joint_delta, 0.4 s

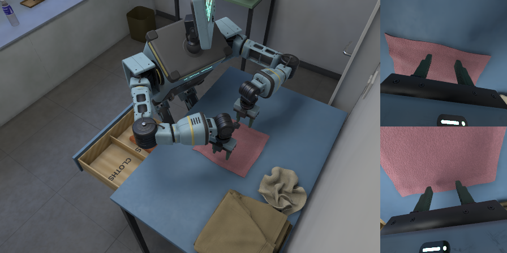R joints 127 30 -91 98 -87 90 -44, 523 -121 849, -1 0 -100, 93 37 -1, 55. L joints 117 29 -80 115 87 -99 16, 443 85 850, 1 0 -100, 93 36 1, 54. Torso joints 307. Base. Camera 1080 -635 1962, -53 34 -77, 56 83 -3

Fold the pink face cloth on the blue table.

R500500499502498500507500 L499500500502499501497500 B500500500
